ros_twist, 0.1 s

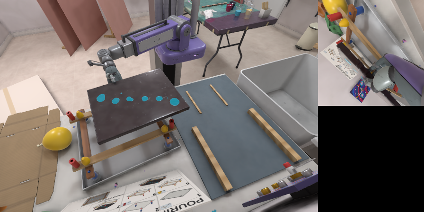R 430 -478 181, 88 21 42, 44 -5 -90, 13, tips 20 37 122, 24 67 123, 4 63 120, -14 61 121, -28 74 108. Base. Camera 998 -444 639, -62 19 -76, 33 95 -3

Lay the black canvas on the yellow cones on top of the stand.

twist: {linear: {x: 0.001, y: -0.010, z: -0.005}, angular: {x: 0.00, y: 0.00, z: 0.00}}
gripper: {position: 0.000}
thumb: {thumb_x: 0.000, thumb_y: 0.000, thumb_z: 0.000}
index: {index_x: 0.000, index_y: 0.000, index_z: 0.000}
middle: {middle_x: 0.000, middle_y: 0.000, middle_z: 0.000}
ring: {ring_x: 0.000, ring_y: 0.000, ring_z: 0.000}
little: {little_x: 0.000, little_y: 0.000, little_z: 0.000}
cmd_vel: {linear: {x: 0.075, y: -0.222}, angular: {z: 0.00}}
